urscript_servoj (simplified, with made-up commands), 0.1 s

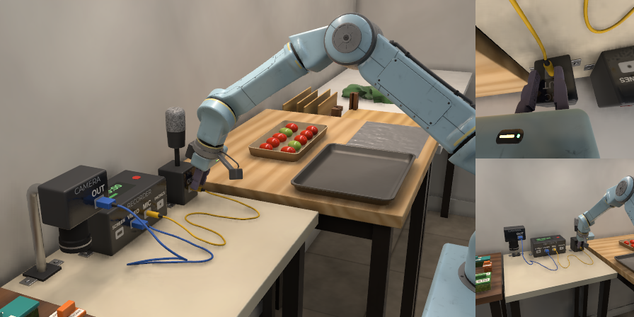R joints 18 52 22 78 -36 39 2, 736 -59 31, 34 0 -94, -1 100 0, 25. Torso joints 503. Base. Camera 103 1030 554, 41 -85 -34, -90 -43 -1
servoj([0.3082, 0.9093, 0.3763, 1.3689, -0.6330, 0.6849, 0.0324])
rq_move(168)
set_torso([0.503])
set_base([0.000, 0.000, 0.0000])

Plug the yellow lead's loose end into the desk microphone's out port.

servoj([0.3323, 0.8293, 0.4003, 1.4338, -0.6312, 0.7075, 0.0309])
rq_move(147)
